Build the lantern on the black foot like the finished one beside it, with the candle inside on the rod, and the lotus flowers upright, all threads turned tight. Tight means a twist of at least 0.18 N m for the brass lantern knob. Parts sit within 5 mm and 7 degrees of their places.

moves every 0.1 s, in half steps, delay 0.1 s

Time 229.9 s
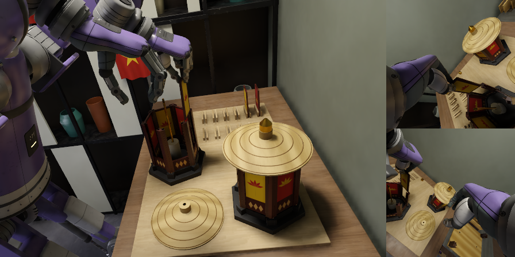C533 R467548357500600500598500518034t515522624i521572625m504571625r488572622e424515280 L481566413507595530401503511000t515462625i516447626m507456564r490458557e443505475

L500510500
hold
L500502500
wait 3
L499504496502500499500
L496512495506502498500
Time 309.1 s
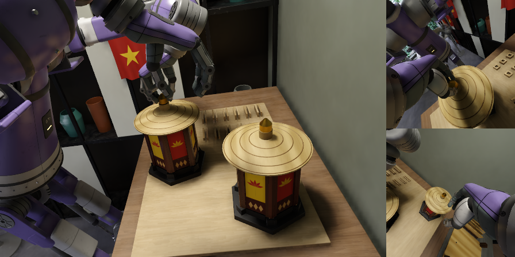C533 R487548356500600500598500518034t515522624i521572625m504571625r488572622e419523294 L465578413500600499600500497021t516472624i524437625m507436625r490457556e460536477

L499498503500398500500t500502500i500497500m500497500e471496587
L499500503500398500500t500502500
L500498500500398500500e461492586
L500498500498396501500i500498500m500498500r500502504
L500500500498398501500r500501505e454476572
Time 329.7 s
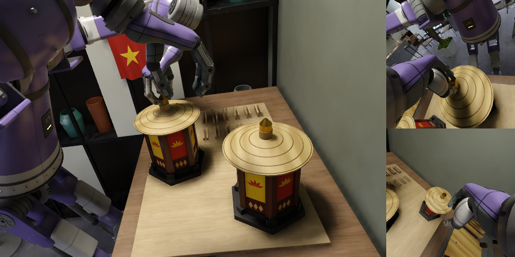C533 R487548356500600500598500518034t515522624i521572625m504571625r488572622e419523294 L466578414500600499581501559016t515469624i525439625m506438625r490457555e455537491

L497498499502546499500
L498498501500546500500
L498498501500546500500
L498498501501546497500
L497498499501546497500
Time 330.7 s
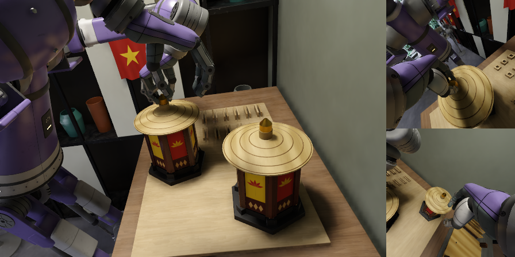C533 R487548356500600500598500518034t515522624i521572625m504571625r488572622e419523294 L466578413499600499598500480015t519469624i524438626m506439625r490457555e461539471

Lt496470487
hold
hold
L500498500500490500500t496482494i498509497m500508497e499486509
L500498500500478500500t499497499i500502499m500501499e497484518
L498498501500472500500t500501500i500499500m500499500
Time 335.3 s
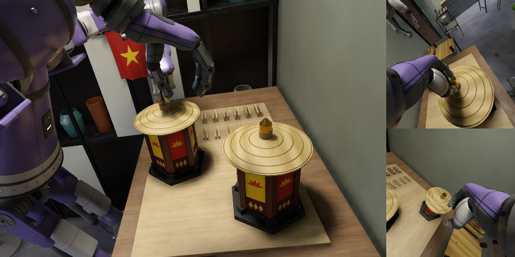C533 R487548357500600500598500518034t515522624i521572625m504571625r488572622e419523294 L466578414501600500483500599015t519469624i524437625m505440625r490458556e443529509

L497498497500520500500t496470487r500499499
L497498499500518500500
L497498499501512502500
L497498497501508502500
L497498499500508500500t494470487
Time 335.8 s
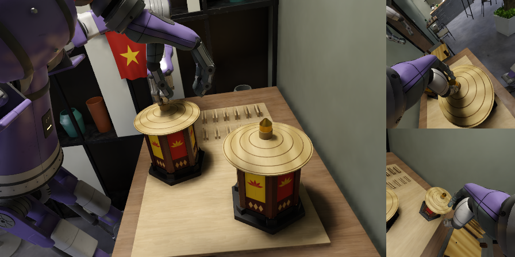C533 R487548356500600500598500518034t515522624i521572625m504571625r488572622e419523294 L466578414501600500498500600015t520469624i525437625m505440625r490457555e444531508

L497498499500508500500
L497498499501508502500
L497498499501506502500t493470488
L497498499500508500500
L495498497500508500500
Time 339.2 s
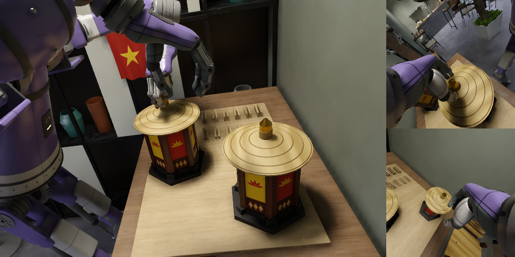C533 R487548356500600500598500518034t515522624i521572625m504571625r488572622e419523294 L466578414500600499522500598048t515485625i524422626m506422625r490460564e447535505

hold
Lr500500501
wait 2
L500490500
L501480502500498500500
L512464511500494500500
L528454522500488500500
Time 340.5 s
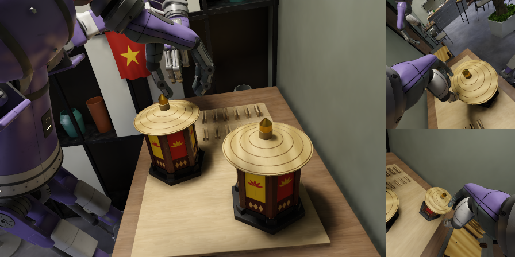C533 R487548356500600500598500518034t515522624i521572625m504571625r488572622e419523294 L480566425500600499502501600048t515485625i524422626m506422625r490460566e443529509

L584510570502466499500
L581522568500466500500
L574526560500470500500
L555520545502478499500
L535514529502486499500
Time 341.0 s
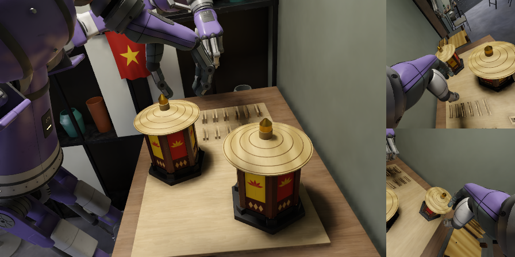C533 R487548357500600500598500518034t515522624i521572625m504571625r488572622e419523294 L501568443499600499472500596048t515485625i524422626m506422625r490460566e441531512

L514508512
L505504503499498498500
hold
hold
hold
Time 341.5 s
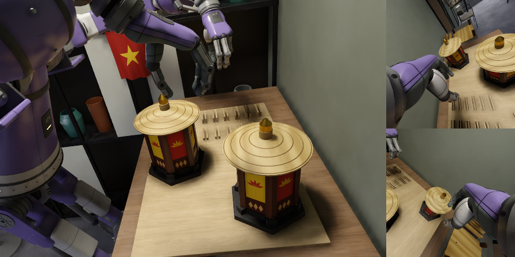C533 R487548356500600500598500518034t515522624i521572625m504571625r488572622e419523294 L506570446500600500466500594048t515485625i524422626m506422625r490460566e441532512

hold
hold
hold
hold
hold
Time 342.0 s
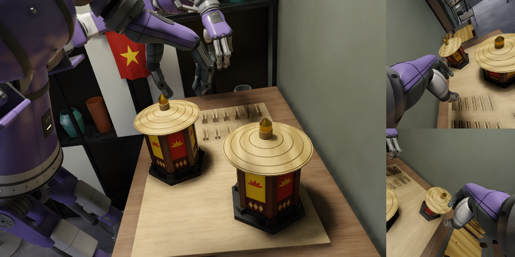C533 R487548356500600500598500518034t515522624i521572625m504571625r488572622e419523294 L506570446500600500466500594048t515485625i524422626m506422625r490460566e441532512

hold
hold
hold
hold
hold
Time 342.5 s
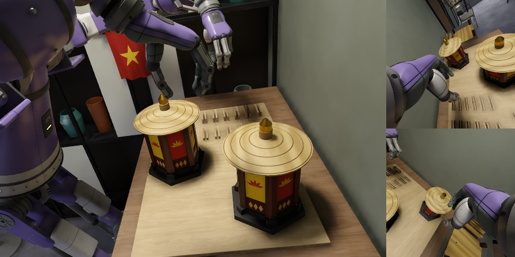C533 R487548356500600500598500518034t515522624i521572625m504571625r488572622e419523294 L506570446500600500466500594048t515485625i524422626m506422625r490460566e441532512

done
